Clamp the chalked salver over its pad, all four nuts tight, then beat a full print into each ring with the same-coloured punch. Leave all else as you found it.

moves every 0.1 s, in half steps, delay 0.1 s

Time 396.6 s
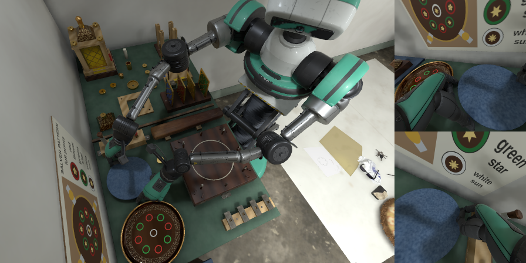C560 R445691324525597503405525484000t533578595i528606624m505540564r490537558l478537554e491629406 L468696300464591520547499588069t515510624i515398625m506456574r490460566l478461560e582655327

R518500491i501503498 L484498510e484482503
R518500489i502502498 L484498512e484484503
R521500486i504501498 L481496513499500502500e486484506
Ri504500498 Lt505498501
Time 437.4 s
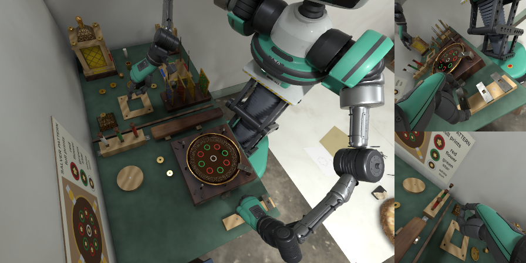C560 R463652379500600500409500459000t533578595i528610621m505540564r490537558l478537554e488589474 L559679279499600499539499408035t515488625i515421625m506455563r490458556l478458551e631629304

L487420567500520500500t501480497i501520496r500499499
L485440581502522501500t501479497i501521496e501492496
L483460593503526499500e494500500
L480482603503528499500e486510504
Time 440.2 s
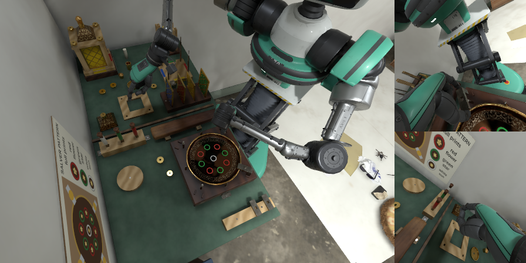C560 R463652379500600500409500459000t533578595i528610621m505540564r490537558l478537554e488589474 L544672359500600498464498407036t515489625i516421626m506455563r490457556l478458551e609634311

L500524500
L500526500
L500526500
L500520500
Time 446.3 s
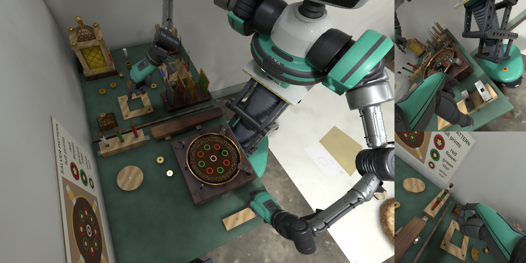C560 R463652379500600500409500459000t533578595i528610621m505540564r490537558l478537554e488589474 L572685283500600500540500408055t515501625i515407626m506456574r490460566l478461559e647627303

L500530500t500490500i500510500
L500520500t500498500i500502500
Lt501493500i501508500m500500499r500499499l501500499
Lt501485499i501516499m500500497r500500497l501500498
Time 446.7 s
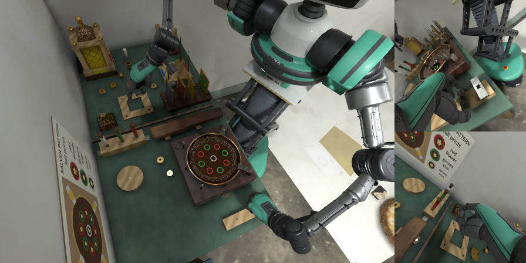C560 R463652379500600500409500459000t533578595i528610621m505540564r490537558l478537554e488589474 L572691283499600500540500408039t515490624i515416626m506456574r490460566l478461559e646629304

Lt501475496i502525496l501500497
Lt501475496i502524496m500500497r500500497
Lt502473495i503526495m500500497r500500497l501500497
Lm500500497r500500497
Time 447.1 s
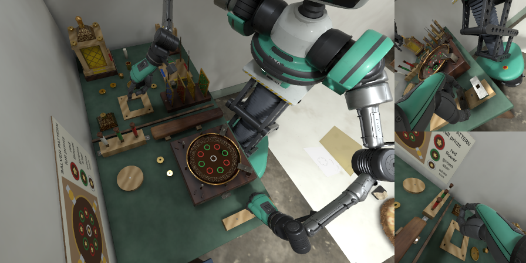C560 R463652379500600500409500459000t533578595i528610621m505540564r490537558l478537554e488589474 L572692283499600500540500408034t515487624i515420625m506456571r490460564l479461557e646629304

Lm500500497r500500497l500500498
Lt502474495i502525495m500500497r500500497l500500498
Lt502476495i502524495m500500497l500500498
Lt502477496i502523496m500500497r500499497l500499498
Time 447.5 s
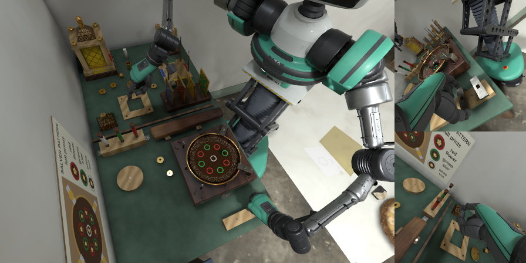C560 R463652379500600500409500459000t533578595i528610621m505540564r490537558l478537554e488589474 L572692283499600500540500408034t515486625i516420626m506456567r490460560l479461554e646629304

L500498500t502478496i502522496m500500497
L500486500t501479496i501521496m500499498l500499499
L500468500t501479497m500499498r500499499l500499499
L499446502t501480497i501520497l500499499
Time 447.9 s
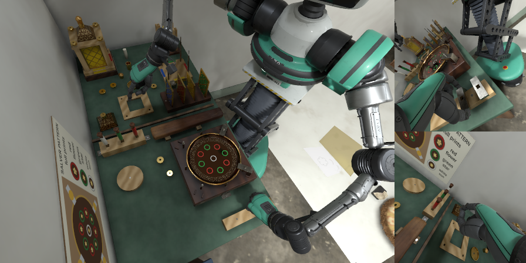C560 R463652379500600500409500459000t533578595i528610621m505540564r490537558l478537554e488589474 L572691283499600500540500408034t515486624i516419625m506456564r490459557l479460552e646629304

L496430505500498500500r499499499l500499499
L482418517500494500500
L466412529500488500500t501481497i502519497r499498499l500499500e501474490
L451414541501484498500i502518497e495476490
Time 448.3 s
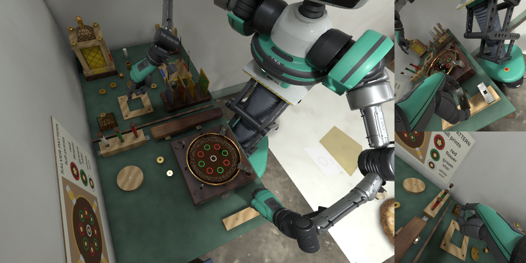C560 R463652379500600500409500459000t533578595i528610621m505540564r490537558l478537554e488589474 L570678284499600500541500409035t515487624i514420625m506455563r490459556l478459551e648625303

L441422548503480499500
L429446559502476501500
L421466565500474500500
L416486572500472500500
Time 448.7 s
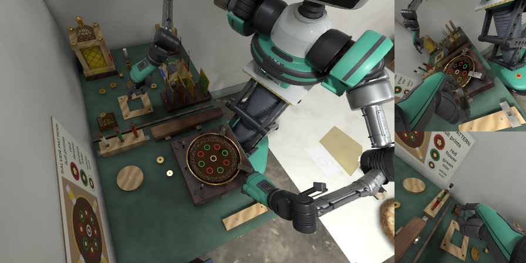C560 R463652379500600500409500459000t533578595i528610621m505540564r490537558l478537554e488589474 L561664292500600500552500414035t515487624i515419625m506455563r489457556l478458551e645622301

L414494573500472500500
L414500573500472500500t501480497i502519497
L412500571500470500500e449508503
L412500571499470502500e446506504
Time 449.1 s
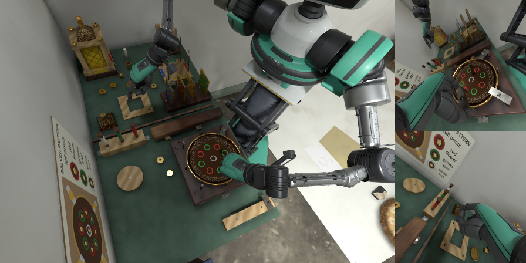C560 R463652379500600500409500459000t533578595i528610621m505540564r490537558l478537554e488589474 L541661309501600500569499427035t515487624i515419625m506455563r489457556l478458551e636625302

L414498571499470502500e441506508
L414498573499472502500e435508513
L414498573500472500500e430506516
L414502573500470500500e424506520
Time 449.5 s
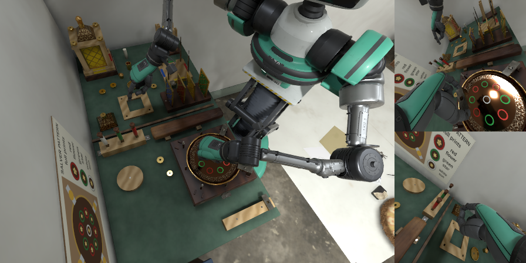C560 R463652379499600500409500459000t533578595i528610621m505540564r490537558l478537554e488589474 L523661323501600500582499443035t515487624i515419625m506455563r489457556l478458551e624626303

L415504570499470502500e425504524
L429516559499476502500
L446532544499482502500
L472540523
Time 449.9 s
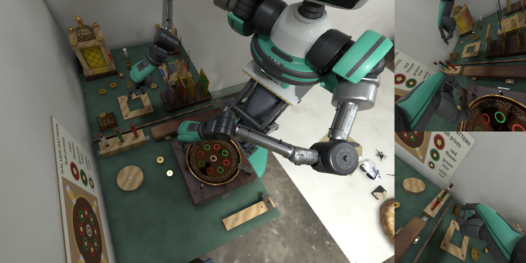C560 R463652379500600500409500459000t533578595i528610621m505540564r490537558l478537554e488589474 L507662337501600500592500460035t515487624i515419625m506455563r489457556l478458551e609627308

L491538508500496500500
L501522498
hold
hold
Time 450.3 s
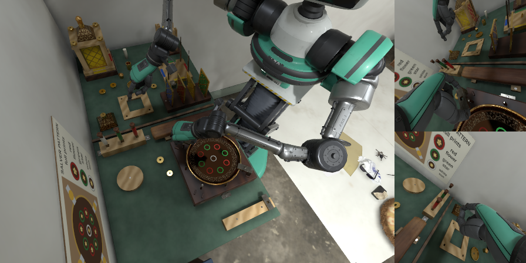C560 R463652379500600500409500459000t533578595i528610621m505540564r490537558l478537554e488589474 L503669340501600501593499464035t515487624i515419625m506455563r489457556l478458551e606630310

hold
L498504499501500498500
L497508501501500496500
L497512501501500496500
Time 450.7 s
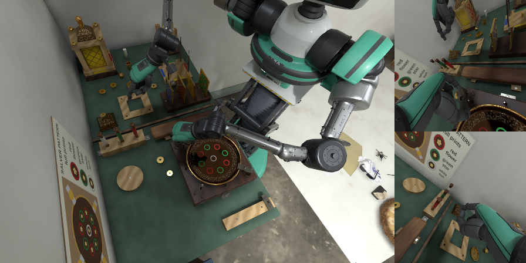C560 R463652379500600500409500459000t533578595i528610621m505540564r490537558l478537554e488589474 L503670340502600501593499464035t515487624i515419625m506455563r489457556l478458551e605630310

L497514501
L497518501501500498500
L500518500
L500520500
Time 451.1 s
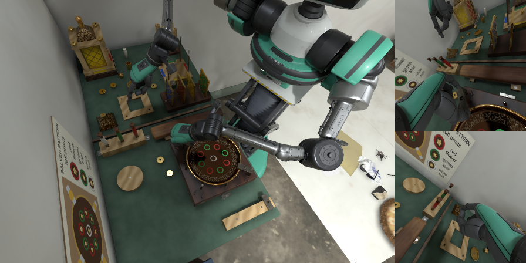C560 R463652379500600500409500459000t533578595i528610621m505540564r490537558l478537554e488589474 L502674341504600501593497464035t515487624i515419625m506455563r489457556l478458551e604631312

L502520501
L502520501
L500518500
L500512500
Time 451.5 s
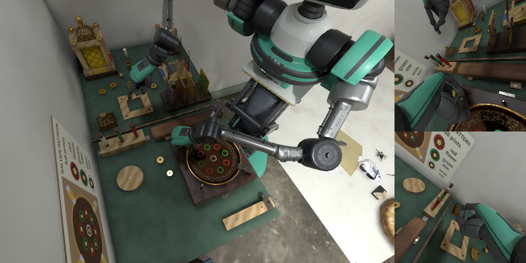C560 R463652379500600500409500459000t533578595i528610621m505540564r490537558l478537554e488589474 L502678341504600501593497464035t515487624i515419625m506455563r489457556l478458551e604633312

hold
hold
Lt500490499i501510499
Lt500501500i500501500
Li500499500
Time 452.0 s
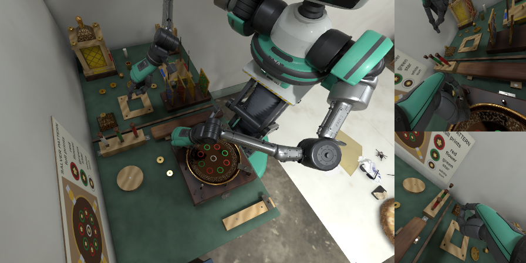C560 R463652379500600500409500459000t533578595i528610621m505540564r490537558l478537554e488589474 L502679341503600501593498464035t515487624i515419625m506455563r489457556l478458551e605633313

Lt500501500i500498500
Lt500501500i500498500
Lt500502500i500497500
Lt500509500i500492500m500501504r500501504l501502502
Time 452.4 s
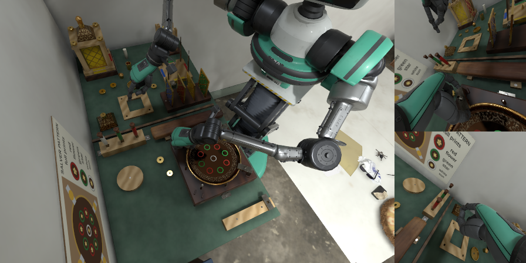C560 R463652379500600500409500459000t533578595i528610621m505540564r490537558l478537554e488589474 L502679341503600501593497464039t515489624i515417625m506455563r489457556l478458551e605633313

Lt500513500i500488500m500501506l500501503
Lt500516500i500486500m500500507r500502507l501502506
Lt500514499i501489500m500500506l500501503
Li500491499m500500506r500500503
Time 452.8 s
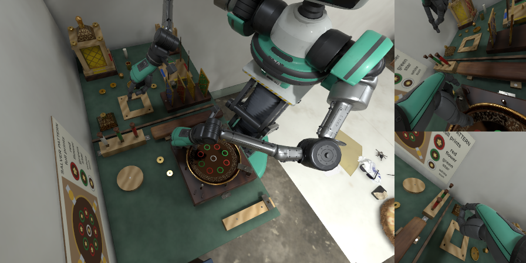C560 R463652379500600500409500459000t533578595i528610621m505540564r490537558l478537554e488589474 L502679341503600501593497464061t515505625i515402625m506456569r490459561l478460555e605633313

Lr500500502l500500502
Lr500500502
Li500499500
L500498500r500500502l501500502
Lr500501501
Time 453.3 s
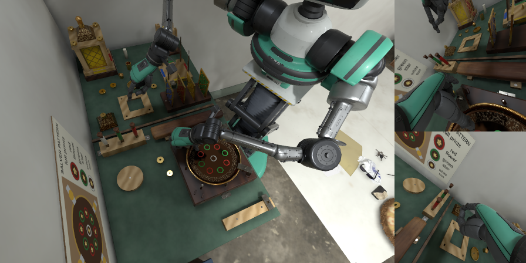C560 R463652379500600500409500459000t533578595i528610621m505540564r490537558l478537554e488589474 L502679341503600501593497464069t515510624i515396624m506456574r490459565l478460558e605633313

L500490500
L500476500
L508460494500502500500
L524450484500506500500
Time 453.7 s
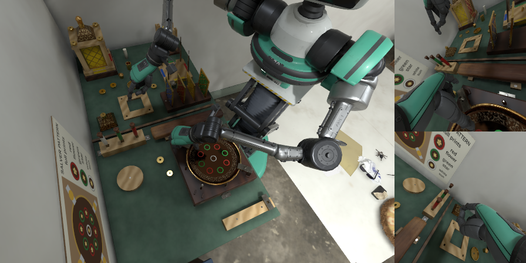C560 R463652379500600500409500459000t533578595i528610621m505540564r490537558l478537554e488589474 L502676341503600502593497464070t515510624i515396624m506456574r490460566l479460559e604633312

L550454468499514502500l500501500
L576468453499522502500e568484465
L592484441500526500500e582486465
L598492437502528501500
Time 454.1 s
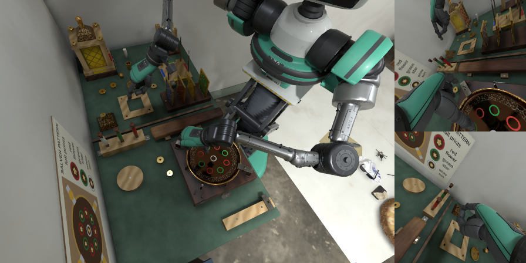C560 R463652379500600500409500459000t533578595i528610621m505540564r490537558l478537554e488589474 L514668333502600500589498454070t515510624i515396624m506456574r490460566l478461559e613629307

L600496437502528501500
L598498437502528501500
L599500439500530500500
L598500437500530500500
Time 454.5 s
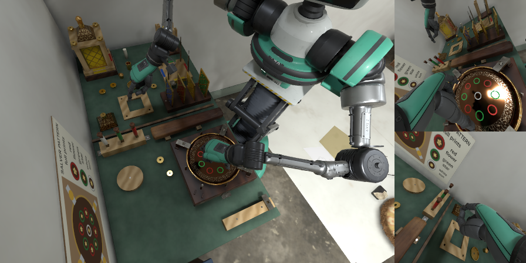C560 R463652379500600500409500459000t533578595i528610621m505540564r490537558l478537554e488589474 L533667321501600501578499438070t515510624i515396624m506456574r490460566l478461559e631628303

L600500437500528500500
L600500437502528501500e568476498
L600502437502528501500
L598502437500528500500
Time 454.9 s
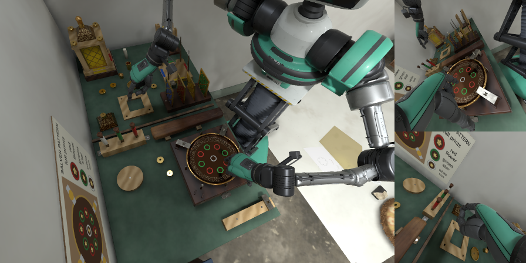C560 R463652379500600500409500459000t533578595i528610621m505540564r490537558l478537554e488589474 L553667308500600500564500423070t515510624i515396624m506456574r490460566l478461559e646624302

L595512438501528498500
L592528441501528498500
L585550445500524500500
L574564452500520500500
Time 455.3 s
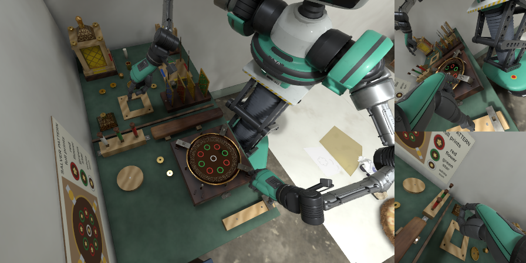C560 R463652379500600500409500459000t533578595i528610621m505540564r490537558l478537554e488589474 L572671296500600500548500412070t515510624i515396624m506456574r490460566l478461559e656621304

L558560464500516500500
L539546477500512500500
L521526486
hold
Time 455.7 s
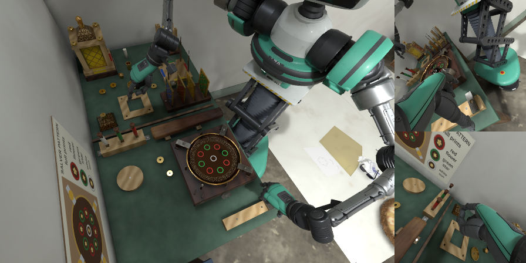C560 R463652379500600500409500459000t533578595i528610621m505540564r490537558l478537554e488589474 L582681289499600501540501408070t515510624i515396624m506456574r490460566l478461559e660622305

hold
hold
L504514501501500498500t500492501i500509501
L506528502499498497500t500487501i500514501
L506538502t500487501i500514501
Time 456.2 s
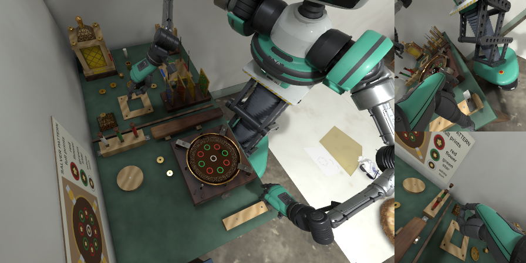C560 R463652379500600500409500459000t533578595i528610621m505540564r490537558l478537554e488589474 L584683289500600501539501408067t515509624i515398625m506456574r490460566l478461559e660622305

L502536501t500490500i500512500e497506501
L502528501t500490500i500512500e494502498
L501518498t500490500i500511500
Lt500490500i500499500
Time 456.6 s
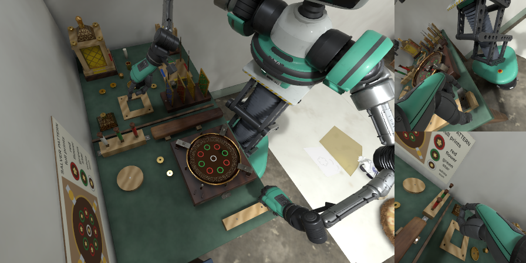C560 R463652379500600500409500459000t533578595i528610621m505540564r490537558l478537554e488589474 L584691289501600500540500408043t515494625i515416625m506456574r490460566l478461559e660624306

Lt500498500i501504500
Lt501490499i502514498m500500497r500499498l501499498
Lt501482498i502526496r500500497
Lt501479497i502525496m500500497l501499497
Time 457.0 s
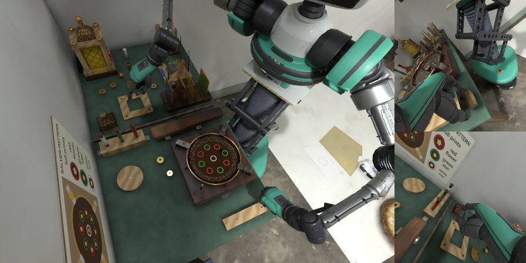C560 R463652379500600500409500459000t533578595i528610621m505540564r490537558l478537554e488589474 L585692289500600500540500408036t515488625i515419625m506456574r490460565l478461559e659624306

Lt501475495i502528494m500500497r500500497
Lt502474495m500500497r500500497l501500498
Lm500500497l500500498
Lt501477496i503526495m500500497r500500497l500500498
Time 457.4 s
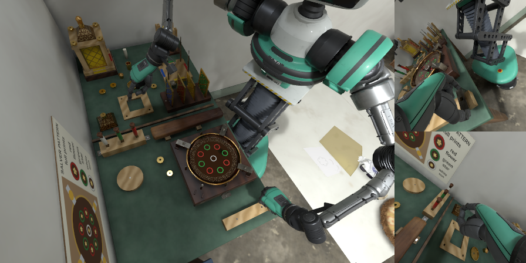C560 R463652379500600500409500459000t533578595i528610621m505540564r490537558l478537554e488589474 L585692289500600500540500408034t515487625i514421625m506456569r490460561l479460556e659624306

Lt501479497i503524496m500500497l500500498
L500496500t501481497i503521496m500500497r500499497l500499498
L500484500t501483498i503520497m500500497l500499498
L500468500i502520497r500499498l500499498
